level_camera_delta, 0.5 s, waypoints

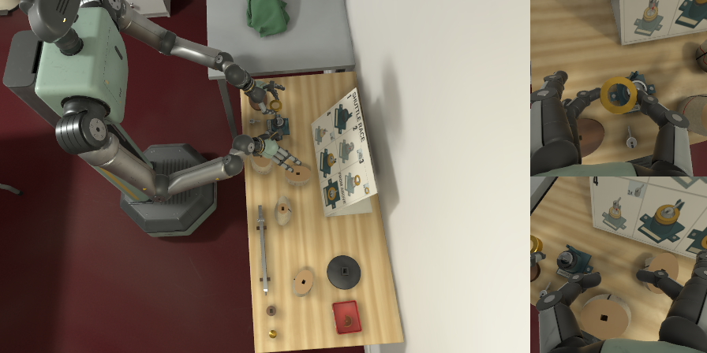R 19 1400 653, 60 73 33, 49 -1 -87, 46, tips 0 -33 128, 23 103 129, 0 31 131, -23 102 129. L -13 1436 855, 63 77 -12, -19 0 -98, 46, tips 0 33 144, 23 -78 145, 0 -31 146, -23 -78 145. Base. Camera 1548, -3 94 35, 100 4 0

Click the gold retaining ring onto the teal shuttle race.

R502500486500497500501t500500500i500499501m500500500r500500500 L509526457500499500486t500468489i500500500m500548476r500500500 B500500500
